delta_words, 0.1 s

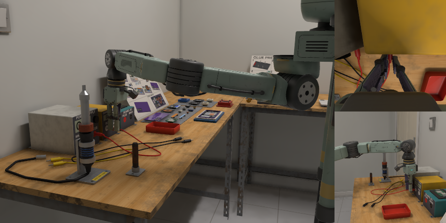R -194 305 1155, -6 100 2, 35 0 94, 10. Base. Camera 1121, 0 21 98, 100 0 0

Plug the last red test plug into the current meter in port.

R left 4 away 1 tipaway 0 close 10
